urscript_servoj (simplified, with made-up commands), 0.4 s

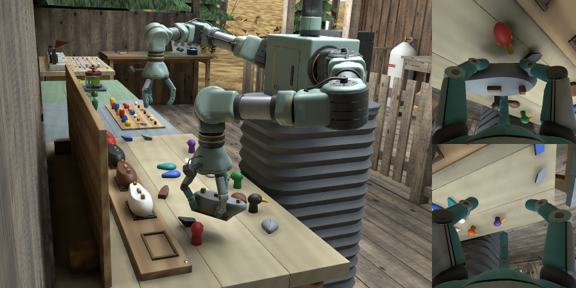R joints 113 65 -110 112 -114 106 -29, 431 -360 184, 0 0 -100, -77 -64 0, 89, tips 0 -57 147, 43 25 147, -43 25 147. L joints 83 58 -90 102 -126 103 -12, 472 337 72, -3 -1 -100, 91 -41 -2, 64, tips 0 39 146, 32 -19 146, -38 -22 146. Torso joints 403. Base. Camera 829 1241 507, -36 -89 -28, -93 36 4
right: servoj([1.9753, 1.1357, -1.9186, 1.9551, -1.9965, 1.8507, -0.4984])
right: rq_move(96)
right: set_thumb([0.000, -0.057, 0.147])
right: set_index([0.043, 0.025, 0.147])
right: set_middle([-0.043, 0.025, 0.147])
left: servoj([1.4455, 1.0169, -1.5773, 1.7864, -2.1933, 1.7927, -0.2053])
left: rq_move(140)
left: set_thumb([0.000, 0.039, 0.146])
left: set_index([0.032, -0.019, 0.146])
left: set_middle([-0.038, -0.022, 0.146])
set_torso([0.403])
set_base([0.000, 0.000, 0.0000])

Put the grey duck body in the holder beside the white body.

right: servoj([1.9757, 1.1362, -1.9186, 1.9561, -1.9966, 1.8510, -0.4982])
right: rq_move(157)
right: set_thumb([0.000, -0.042, 0.144])
right: set_index([0.026, 0.014, 0.132])
right: set_middle([-0.025, 0.015, 0.133])
left: servoj([1.3978, 0.9661, -1.4576, 1.5657, -2.1930, 1.8631, 0.3732])
left: rq_move(166)
left: set_thumb([0.000, 0.034, 0.145])
left: set_index([0.028, -0.019, 0.146])
left: set_middle([-0.029, -0.016, 0.145])
set_base([0.000, 0.000, -0.0002])
